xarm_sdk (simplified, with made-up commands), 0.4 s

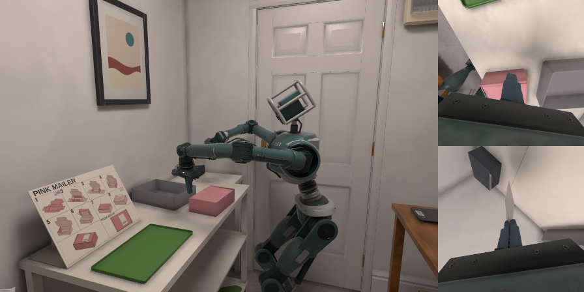R 548 -362 212, 63 -46 -63, -21 68 -70, 0. L 557 173 142, -6 -17 -98, 73 -68 7, 0. Base. Camera 369 1450 574, 3 -99 -17, -100 -3 -1
right.set_servo_cartesian([548.5, -362.4, 211.5, -132.1, 19.2, -142.7])
right.set_gripper_position(1)
left.set_servo_cartesian([557.2, 173.5, 142.1, 176.0, 9.3, 46.3])
left.set_gripper_position(0)
base.move(0.0, 0.0, 0.0)

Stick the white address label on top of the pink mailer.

right.set_servo_cartesian([510.8, -248.8, 214.8, -132.6, 19.3, -128.3])
left.set_servo_cartesian([557.3, 173.4, 142.4, 176.0, 9.3, 46.3])
left.set_gripper_position(2)
base.move(0.1, 0.2, 0.0)
